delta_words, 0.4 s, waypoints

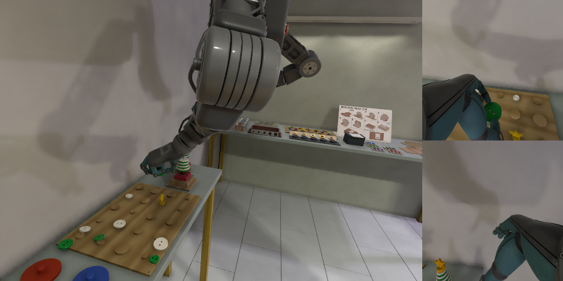R -29 214 1154, -44 79 -42, -86 -24 45, 96, tips 15 -12 123, 21 106 124, 4 106 125, -13 107 122. L -149 338 668, -12 94 33, 94 1 33, 21, tips 17 -22 107, 17 -71 108, 6 -45 63, -10 -43 56. Base. Camera 479, 2 30 95, 100 -7 0

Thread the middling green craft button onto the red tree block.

R right 0 L right 32 up 33 away 99 ccw 14 tipleft 1 close 15t501490497i502510496m500500500r500501501 B500500500
